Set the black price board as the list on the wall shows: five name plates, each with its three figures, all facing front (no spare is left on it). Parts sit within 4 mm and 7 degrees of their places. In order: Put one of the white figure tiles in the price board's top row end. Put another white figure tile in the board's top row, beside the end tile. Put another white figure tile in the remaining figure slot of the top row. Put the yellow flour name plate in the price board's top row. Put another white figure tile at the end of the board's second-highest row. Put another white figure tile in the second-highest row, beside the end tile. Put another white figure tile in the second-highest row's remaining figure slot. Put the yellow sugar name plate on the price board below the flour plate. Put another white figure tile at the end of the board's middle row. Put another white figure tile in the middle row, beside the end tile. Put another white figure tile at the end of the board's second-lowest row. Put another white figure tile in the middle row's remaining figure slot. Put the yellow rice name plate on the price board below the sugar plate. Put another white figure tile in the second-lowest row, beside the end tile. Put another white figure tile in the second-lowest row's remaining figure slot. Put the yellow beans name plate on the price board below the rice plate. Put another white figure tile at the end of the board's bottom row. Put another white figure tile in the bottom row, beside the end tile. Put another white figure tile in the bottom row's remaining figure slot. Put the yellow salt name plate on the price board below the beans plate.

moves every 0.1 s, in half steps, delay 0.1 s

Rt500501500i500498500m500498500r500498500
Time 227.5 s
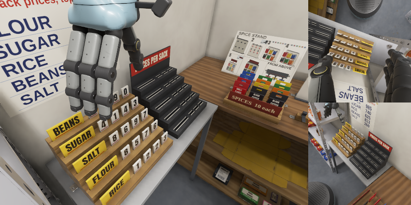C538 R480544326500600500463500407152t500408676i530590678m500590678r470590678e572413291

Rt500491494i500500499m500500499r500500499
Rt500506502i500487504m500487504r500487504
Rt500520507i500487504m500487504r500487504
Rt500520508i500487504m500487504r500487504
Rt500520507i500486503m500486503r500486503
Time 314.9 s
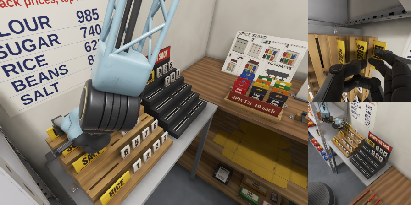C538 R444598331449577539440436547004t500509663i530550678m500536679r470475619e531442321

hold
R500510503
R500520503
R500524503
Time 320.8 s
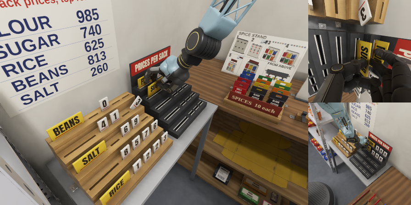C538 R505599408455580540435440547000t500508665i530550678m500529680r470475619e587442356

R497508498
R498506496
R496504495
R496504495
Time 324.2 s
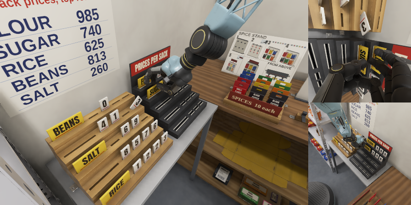C538 R504596394452579537438439549004t500509662i530550678m500536678r470475619e589439354

R469528403502500501500e453512499
R470528404503500502500e454520505
R469530403e446524504
R467530402502500501500e440528502
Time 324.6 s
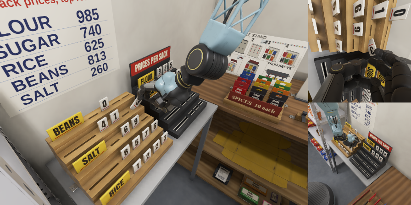C538 R497602374451578538438438548004t500509662i530550678m500536678r470475619e578443354

R468530404502500504500e436532501
R469530406e432534500
R469528406502500501500e428536498
R473528416
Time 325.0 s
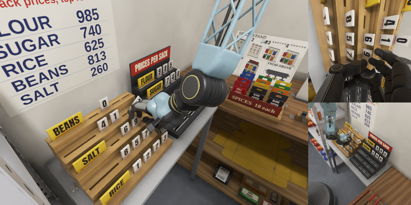C538 R490609351449577539440436547004t500509662i530550678m500536678r470475619e564450354

R479526436
R486526462
R495524481
R499516494
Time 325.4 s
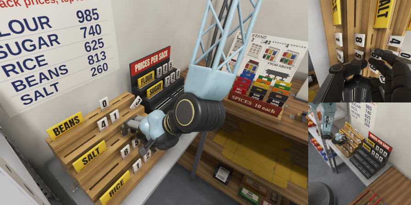C538 R488614344449577539440436547004t500509662i530550678m500536678r470475619e555457354

hold
hold
hold
R498510499
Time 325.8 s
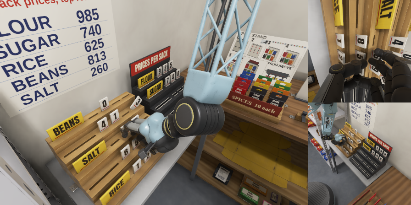C538 R488615344449577539440436547004t500509662i530550678m500536678r470475619e555457354

R500520497
R500524497
R500520500
R498516503
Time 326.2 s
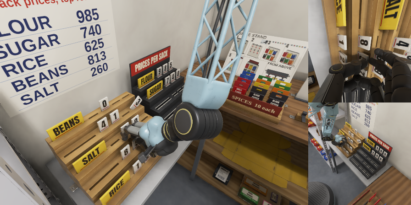C538 R487620343449577539440436547004t500509662i530550678m500536678r470475619e553462356

R496512505e503516510
R498506503
hold
hold
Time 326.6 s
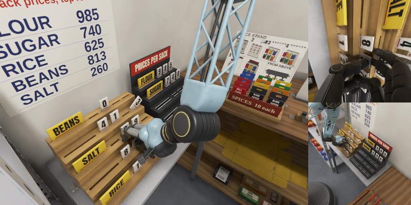C538 R487621344449577539440436547004t500509662i530550678m500536678r470475619e553464357

hold
R500500500m500496500
Rm500497501
hold
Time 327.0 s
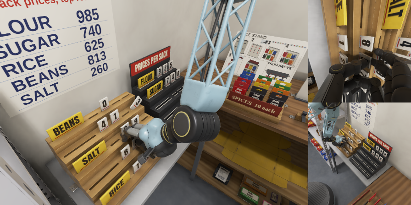C538 R487621344449577539440436547002t500509662i530550678m500534678r470475619e553464357

Rm500497501
Rm500496501
Rm500496500
Rm500495500
Rt500499501m500494499
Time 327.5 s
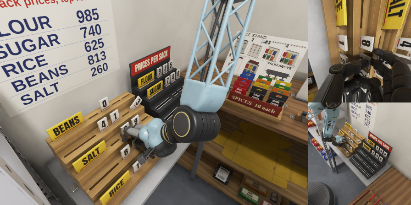C538 R487621344449577539440436547000t500509662i530550678m500531679r470475619e553464357

Rt500499502
hold
hold
R500484500t500499502
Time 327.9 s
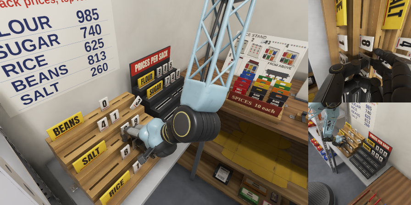C538 R487621344449577539440436547000t500509664i530550678m500529679r470475619e553464357

R500466500
R505446496
R514434495
R532428514e554424476
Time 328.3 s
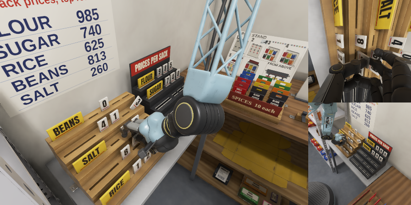C538 R488611343449577539440436547000t500508665i530550678m500529679r470475619e556453352

R548434539e577428486
R556458568e586452500
R555484586501500498500e580478514
R553500591502500497500
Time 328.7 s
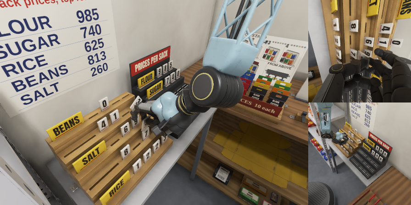C538 R500601358450577540439436547000t500508665i530550678m500529679r470475619e573442352

R554504594504500498500
R555504593505500496500
R555504593506502495500
R553504591508502493500e544498509
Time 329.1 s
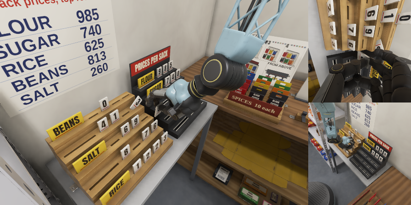C538 R512602378452577543437436545000t500508665i530550678m500529679r470475619e585441355

R553504591506502492500e541502509
R555504593506500492500
R554502594509500492500
R553504591508502493500
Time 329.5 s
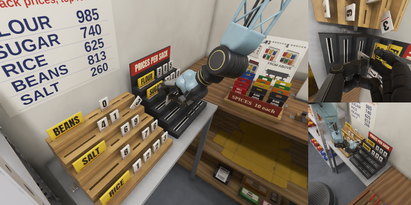C538 R524603398457577547434438541000t500508665i530550678m500529679r470475619e593442357

R553504591508502493500
R555504593506502495500e539512515
R553504591504502495500e545516517
R555502593502500497500
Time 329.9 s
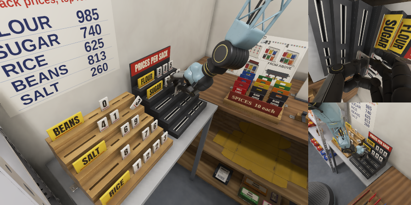C538 R534604416460577550432439540000t500508665i530550678m500529679r470475619e601444360

R553502589504500498500
R547504579
R537504564
R527504544
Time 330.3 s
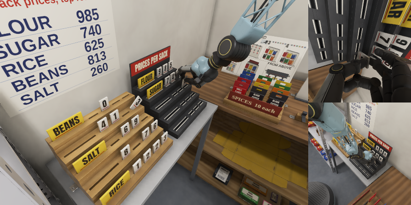C538 R544605433461577551431439539000t500508665i530550678m500529679r470475619e611449363

R518506526
R507504513
hold
hold
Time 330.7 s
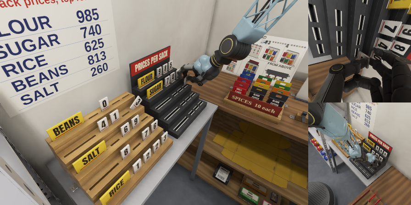C538 R546606436461577551431439539000t500508665i530550678m500529679r470475619e613451364

hold
R498498499496502495500
R497496500491502485500
R493496500491502485500
R492500501496502492500
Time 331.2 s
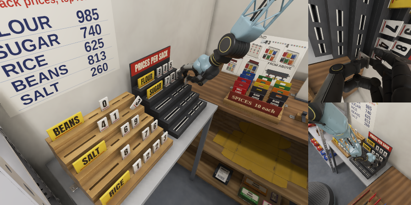C538 R546605436466580548428444542000t500508665i530550678m500529679r470475619e604447362

R496508502
R495508504
R494508501
R497506498
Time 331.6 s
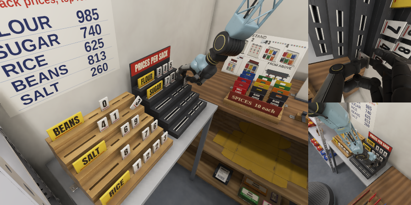C538 R544607437468582548428446543000t500508665i530550678m500529679r470475619e601448362

R498506496
R496504495
R497504498497500500500
R500504503491500505500
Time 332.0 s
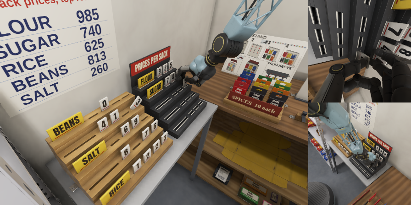C538 R544608436468582548428446543000t500508665i530550678m500529679r470475619e600449363

R504506508486498512500
R510506510485498513500
R508506509485498513500
R502506507487500510500
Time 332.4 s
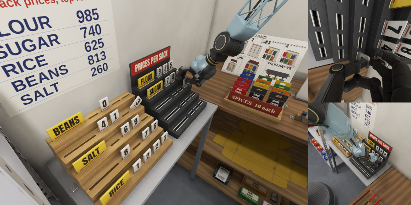C538 R545610437462583540431446548000t500508665i530550678m500529679r470475619e616454367

R504510505492500507500
R502510504496498505500
hold
R502502501499500502500
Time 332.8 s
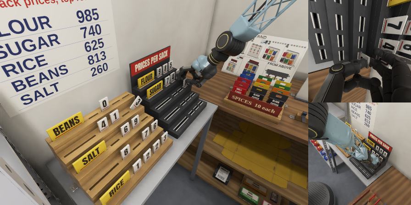C538 R545611438458584535433445550000t500508665i530550678m500529679r470475619e622459368

R498500499
hold
Rt500502497m500504500
Rt500502496
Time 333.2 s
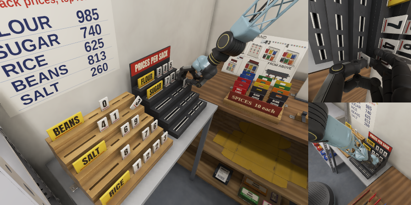C538 R545611438458584535434445551000t500508665i530550678m500529679r470475619e622459368

Rm500504500
Rm500504500
Rt500499500
Rt500499501m500502499
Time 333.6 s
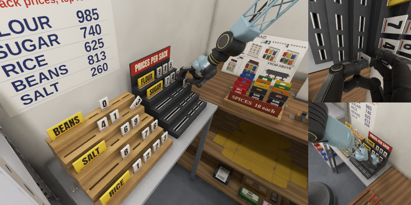C538 R545611438458584535434445551003t500509662i530550678m500535679r470475619e622459368

Rm500503499
Rt500500501
Rm500501500
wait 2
R500476500m500500499
R501456496m500499499
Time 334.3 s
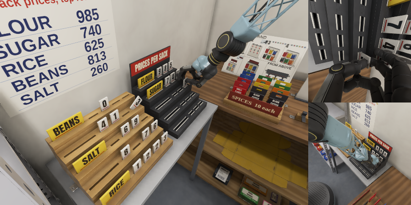C538 R545610438458584535434445551004t500509662i530550678m500536679r470475619e622458368

R504454478m500500499
R504470455
R490488431m500501500
R472502412
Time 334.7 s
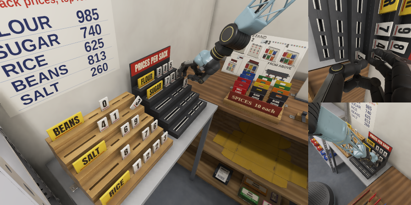C538 R546603432458584535434445551004t500509662i530550678m500536678r470475619e622449363

R456512403
R452516405
R454518406502500501500e451494498
R454518406500500503500
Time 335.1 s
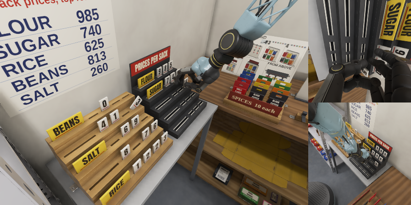C538 R537605412457583535434445551004t500509662i530550678m500536678r470475619e611445361

R454518406502500504500
R451518407502500504500
R451518407502500504500
R452518408502500504500
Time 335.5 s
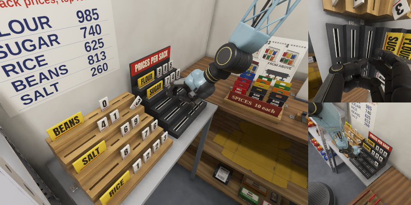C538 R527609392455581537436442550004t500509662i530550678m500536678r470475619e601447361

R454518406502498507500e455526513
R452518405502498507500e453534515
R454518406504500505500e443536515
R452518405502500504500e431538510
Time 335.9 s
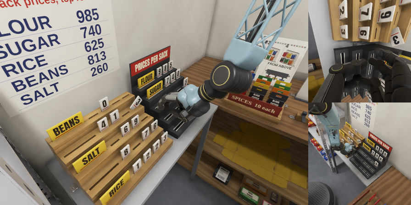C538 R516613372451579538438438548004t500509662i530550678m500536678r470475619e589453364

R452518405502500504500e427538507
R452518408e422542503
R452518408502500501500
R454518409
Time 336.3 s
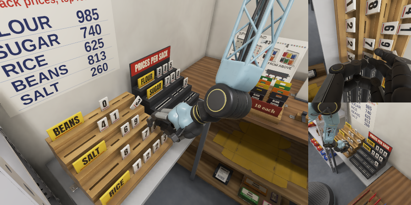C538 R505617350450577539440436548004t500509662i530550678m500536678r470475619e573461364

R459520418
R468520437e441540495
R481522463e465540503
R491522483e481532505
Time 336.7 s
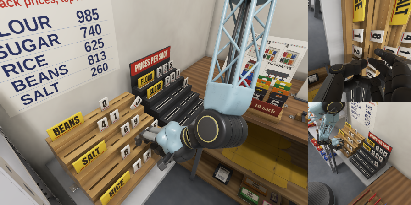C538 R498621337450577539439436548004t500509662i530550678m500536678r470475619e559469363

R496514495e492518504
Re499506502
hold
R501500498
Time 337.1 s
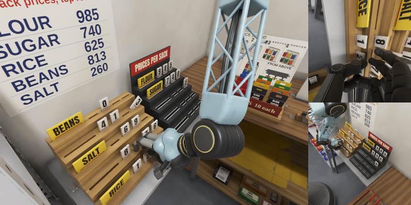C538 R498623336450577539440436548004t500509662i530550678m500536678r470475619e558472364

hold
hold
R500506500
R501516498
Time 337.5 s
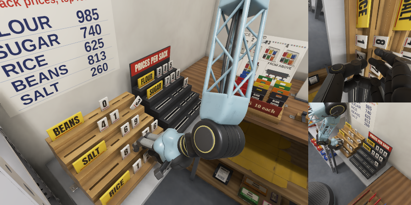C538 R498623336450577539440436548004t500509662i530550678m500536678r470475619e558472364

R501522498500500503500
R500522500
R499518502500500500500
R495514504
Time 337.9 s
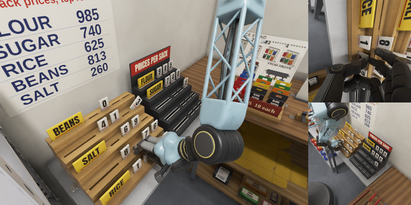C538 R498628335449576539440435548004t500509662i530550678m500536678r470475619e556478365

R495508504
hold
hold
Rm500498500
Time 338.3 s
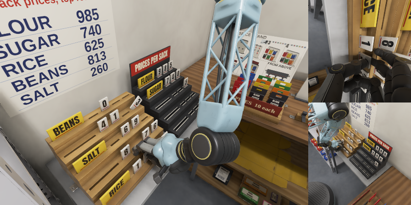C538 R497629336449577539440436547004t500509662i530550678m500536678r470475619e556478365

Rm500497501
hold
Rm500497501
Rm500497501
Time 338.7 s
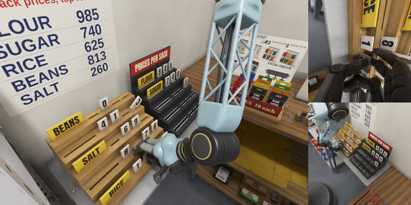C538 R497629336449577539440436548001t500509662i530550678m500534679r470475619e556478365

Rm500497501
Rm500496500
Rm500495500
Rt500500501m500495499
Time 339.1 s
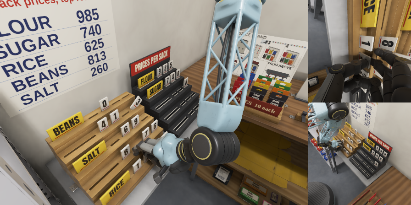C538 R497629336449577539440436548000t500509662i530550678m500531679r470475619e556478365

Rt500499502m500494499
hold
Rt500498503
Rt500498502
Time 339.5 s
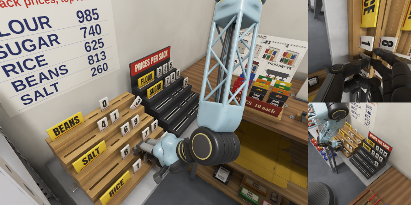C538 R497629336449577539440436547000t500509664i530550678m500530679r470475619e556478365

hold
hold
hold
R500498500
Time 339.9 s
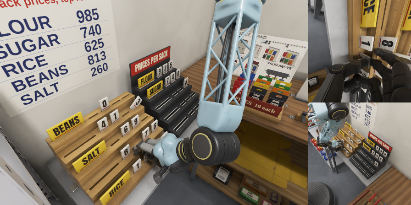C538 R497629336449577539440436547000t500508665i530550678m500529679r470475619e556478365

R500484500
R501466498
R506446495
R515434497e529430482
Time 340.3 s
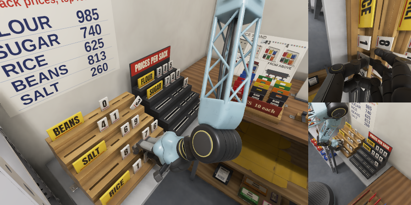C538 R497624336449577539440436548000t500507665i530550678m500529679r470475619e557471363

R527428518e555416484
R537430546e578410484
R543452576e587428492
R545476593501500498500e584452499
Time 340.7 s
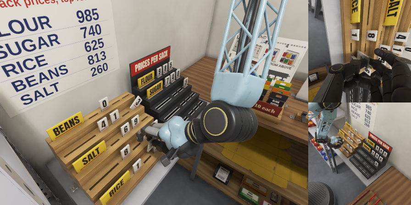C538 R503610342449577539440436547000t500507665i530550678m500529679r470475619e572454360

R542490603504500495500e574468502
R540494602506500495500
R542494600506500495500
R540494602508502493500
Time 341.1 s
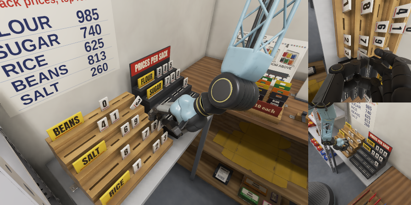C538 R514608366452577542438436545000t500507665i530550678m500529679r470475619e585448360

R540494602509502492500e535482494
R539496601509502492500
R540494602509502492500
R540494602508500493500
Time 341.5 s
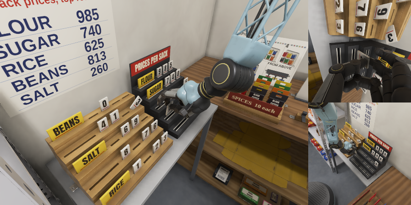C538 R521607385456577547435437542000t500507665i530550678m500529679r470475619e592445359

R540494599506500492500e530496503
R542494600505502494500
R542494600505502496500
R540496599
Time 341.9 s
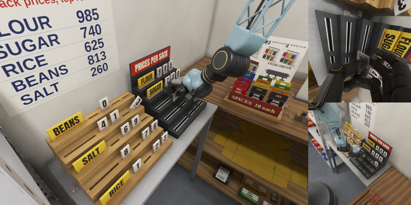C538 R531605409460577550432439540000t500507665i530550678m500529679r470475619e599445360

R536496588
R531498572
R519500547
R512502530
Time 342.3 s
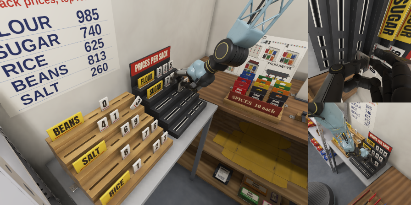C538 R537605425460577551432438540000t500507665i530550678m500529679r470475619e606448362

R506504515
hold
hold
hold
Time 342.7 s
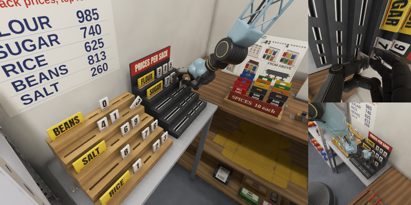C538 R538606427460576551432438540000t500507665i530550678m500529679r470475619e607449363

hold
R500498500500500497500
R498498499496502492500
R494496498494502488500
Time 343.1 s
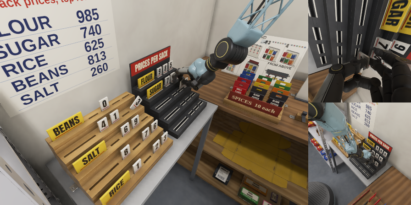C538 R539606427461577551431439540000t500507665i530550678m500529679r470475619e604447362

R490500500495502491500
R492504504
R496508505
R496510502
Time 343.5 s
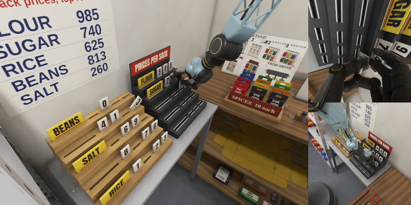C538 R537606427466580549429444542000t500507665i530550678m500529679r470475619e597446361

R494508498
R496506495
R496504495
R496502495
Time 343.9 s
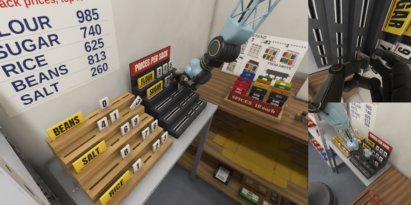C538 R536608427466581549429444543000t500507665i530550678m500529679r470475619e596447361

R500504500495500504500
R504506505487498510500
R508506509483498512500
R509506512485498513500
